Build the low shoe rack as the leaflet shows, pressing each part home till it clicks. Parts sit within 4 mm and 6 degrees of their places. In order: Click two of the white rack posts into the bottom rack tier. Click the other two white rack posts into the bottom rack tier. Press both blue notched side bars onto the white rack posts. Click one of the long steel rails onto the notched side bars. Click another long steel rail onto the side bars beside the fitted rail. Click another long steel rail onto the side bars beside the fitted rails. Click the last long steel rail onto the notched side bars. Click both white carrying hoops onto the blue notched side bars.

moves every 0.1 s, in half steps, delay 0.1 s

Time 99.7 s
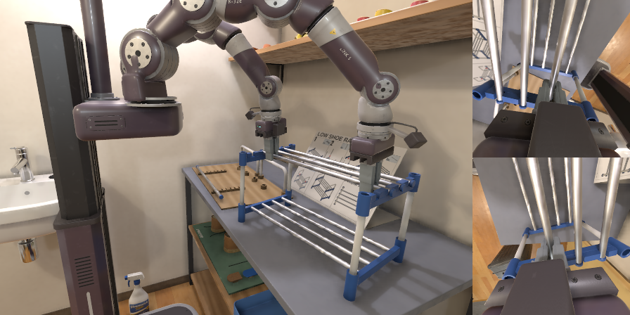C515 R578561389509599506581489557011e520461397 L530561459508599506419510443012e477458472

R496518500 L498516502
R496512500 L496512501
R496506500 L496506501
R496502500500498502522 L496502501
hold
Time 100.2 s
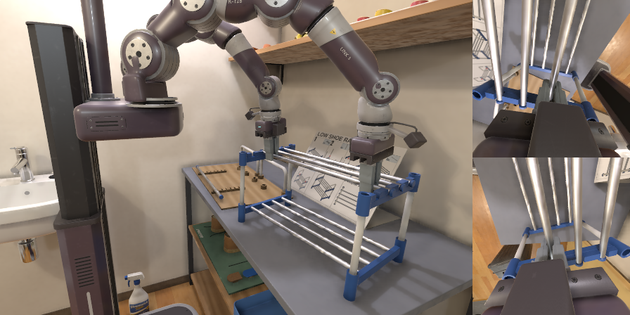C515 R578561389509599505581490557011e520460397 L530561459509599506419510442012e477457472

hold
R498494502
L498500502
L498494500
L496486500
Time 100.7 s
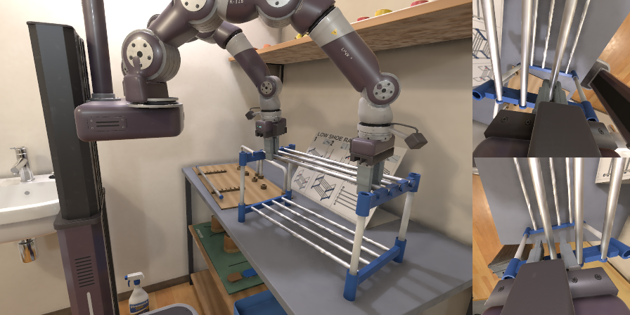C515 R578561389508600506581490558033e520460397 L530561459508600506419510442012e477457473

L498486502
L498488502
hold
hold
hold
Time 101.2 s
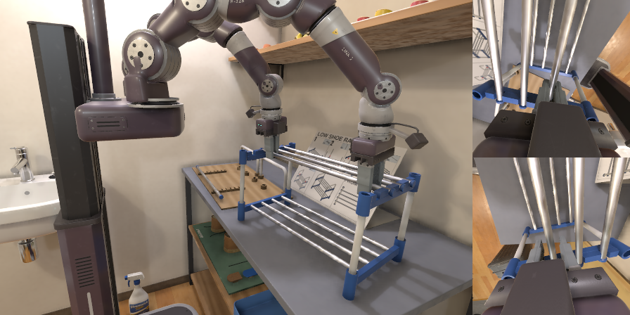C515 R578561389508600506581490558033e520460397 L530560459507600507419510442012e476456472

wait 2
R496498501
R494498503
hold
R496498503
hold
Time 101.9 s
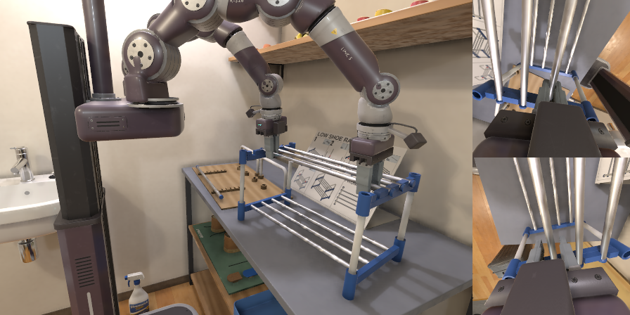C515 R578561389508600506581490558033e520460397 L530560459507600507419510442012e476456472

hold
L496504501
L496510501498498498522
L498508500
hold
hold
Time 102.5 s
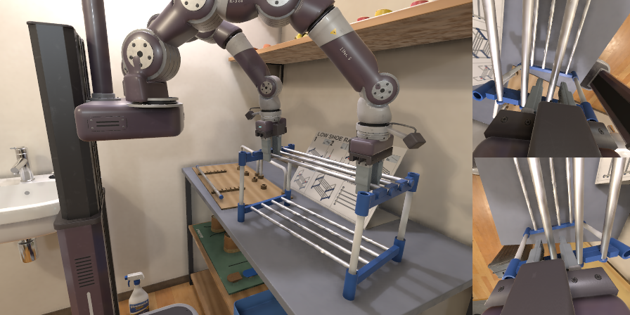C515 R577561390508600506581490558033e520460397 L530561459508599506419510442034e477457472

R498494502 L496496503
R496476501 L496480503
R496458501 L496460501
R496450501 L496452500
R498452502 L496456501
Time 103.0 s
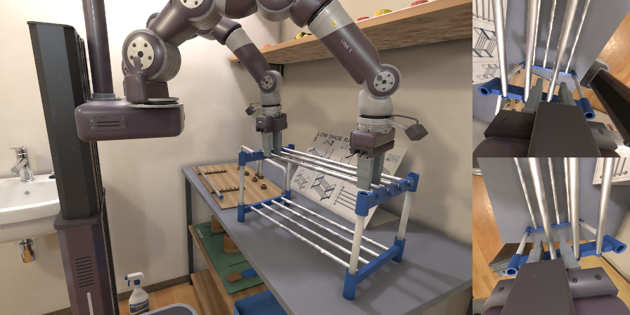C515 R578556390508599505581490558033e519457397 L530556459508599506419510442034e476454473

R498464500 L498466502
R498476500 L498474500
R498488502
R498494502 L498496502
hold
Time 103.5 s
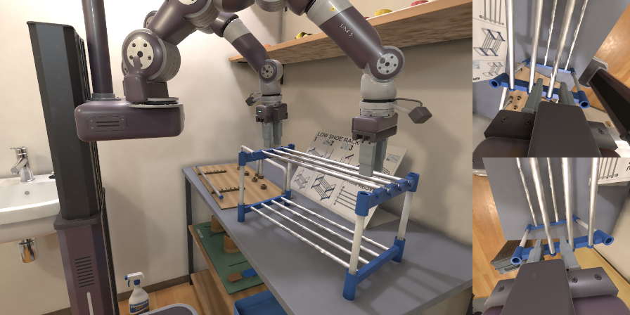C515 R578549389508600505581490558033e517452398 L530550459508599506419510442034e473449473

hold
R496498501
hold
L496498501
L494498503
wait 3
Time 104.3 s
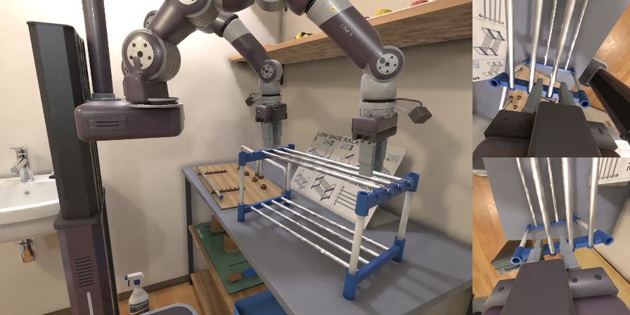C515 R578549389508600506581490558033e517452398 L530550459508599506419510442034e473449474

R475496525500502502500 L483498526500502502500
R451494550500504504500 L465498552498504504500
R434488572498504504500 L451498572498504504500
R425488581497504506497 L441498581498504504497
R423488583497504506500 L441500585497506506500
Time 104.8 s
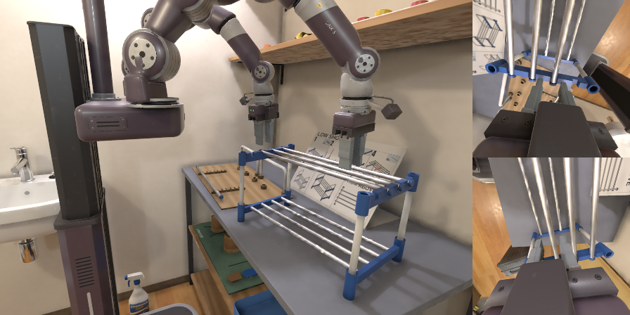C515 R568548401506600504582493556033e513446403 L523550470506600505418507444034e471444479

R423490583497506508500 L441502585497506506500
R423492583497506508500 L443506584499504506500
R423492583497506508500 L443510584499504506500
R423490583497506506500 L443516586499506506496
R423490585499504508497 L443520586499504506500
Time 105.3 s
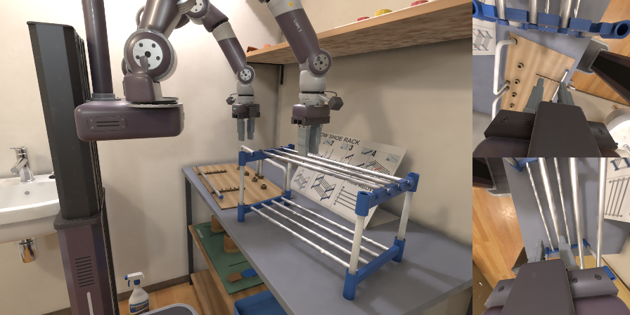C515 R548546423501600501586499552030e503437416 L508551493501600501415502448030e465438492

R423490585499504508497 L443528584499504506500
R423490585497506508500 L446532580499506506500
R423492585497506508500 L446538578499506506500
R423494583499506508500 L446540578499504506500
R423496583499506506500 L446542578499504506500
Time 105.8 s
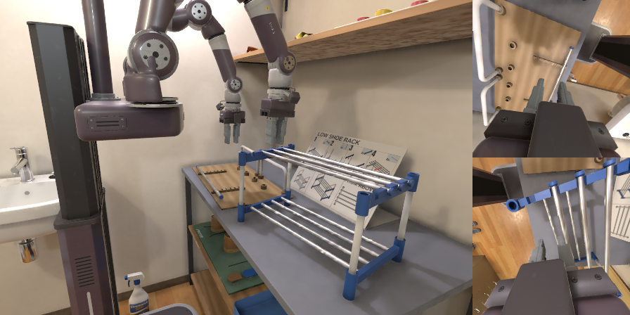C515 R529544446495600498588505548027e493432428 L493560514496600499413496452030e464440506

R423500583499506506500 L448540578500504504500
R423512583499504508500 L448542578499504506500
R426526579497504508500 L448542578499504506500
R432546574497506508500 L448542578499506506500
R439562567499506506500 L448540578500506504500
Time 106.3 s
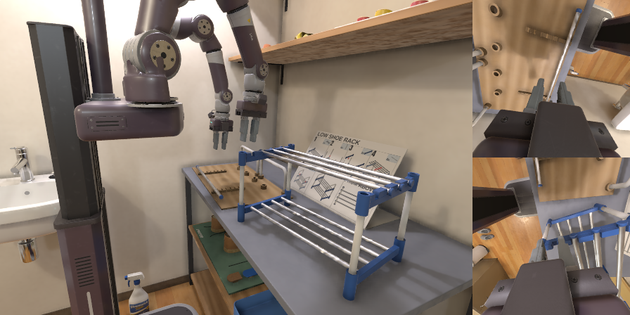C515 R509548468490599495590511543027e486434442 L480571535491600496411491455030e463448523

R444574560501504506500 L450540578500504504500
R449580556501504504500 L448542578499504506500
R451582554500504504500 L448542578499506506500
R451582552500504504500 L448540578499506506500
R449584552500504504500 L448540576501504506500
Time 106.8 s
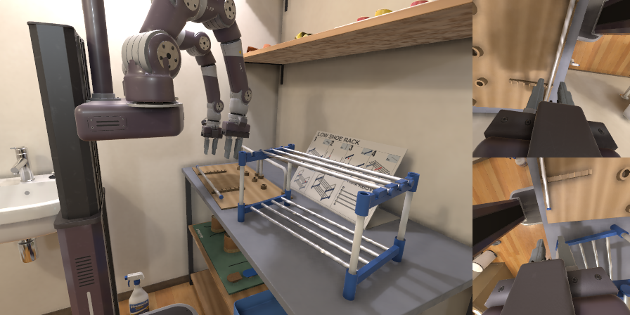C515 R496569484486599493591516539027e485449459 L466583556487599494410485460030e458459540

R451584552501504504500 L448540576501504506500
R451582552501504504500 L450538574500504504500
R453580551501504504500 L453538571500504504500
R463572542 L463540558501504504500
R472562529502502502500 L473538539501504504500
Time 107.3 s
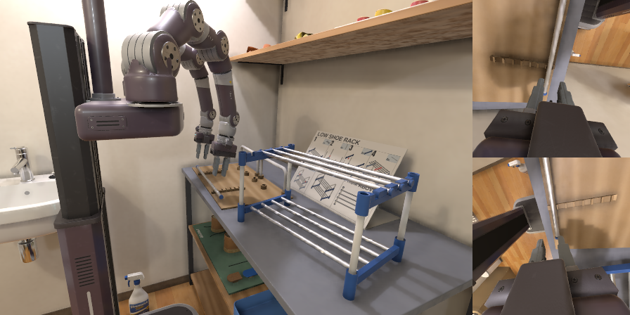C515 R483591498482598492591519536027e480471473 L453594576483598492409481463030e449472555

R486548514 L485534520
R494536503 L495526505
R498520500 L500514500
hold
hold
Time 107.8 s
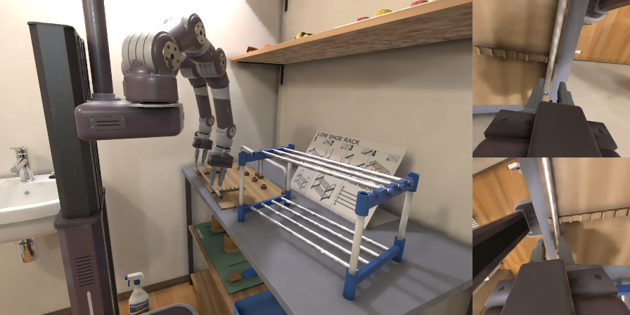C515 R481601501481598493591520536027e478483476 L450601580481598493409480465030e447481558

hold
L498498498
R500498498
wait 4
R500498496 L500496496
hold
R500500496
L500498496
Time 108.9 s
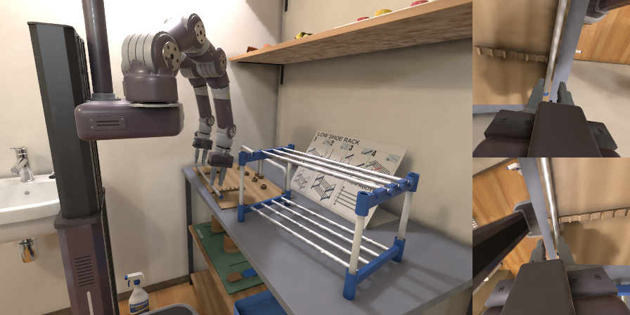C515 R481601501481598493591520536027e478483476 L451601580481598493409480465030e448481558

hold
hold
R505516495 L497518496
R509536493 L495536491
R507546495 L497546494
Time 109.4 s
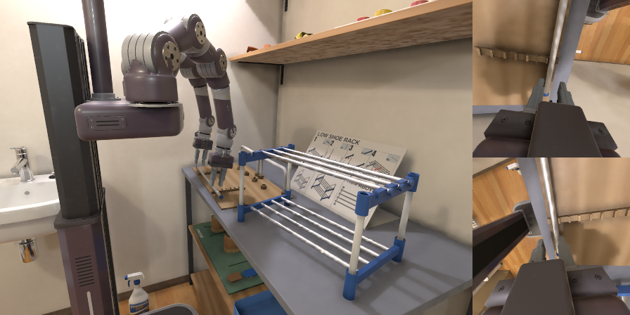C515 R481603501481598493591520536027e479484476 L450603579481598493409480465030e448482558

R500544496 L499544496
R498534498 L498534498
R498522498 L498522498
R498510498 L498510498
R499504496 Le495510493
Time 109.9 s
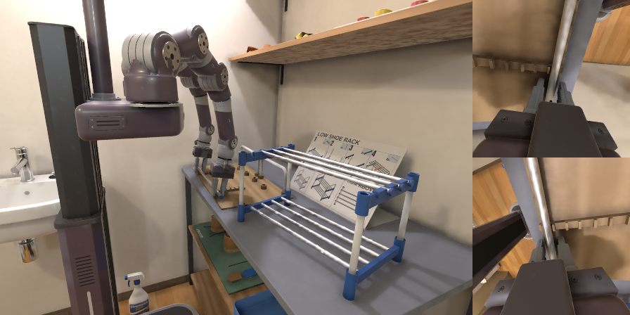C515 R482613501481598493591520536027e479494476 L450613579481598493409480465030e448492559

hold
hold
hold
R499504496498500502473 L499502496500500500471
hold
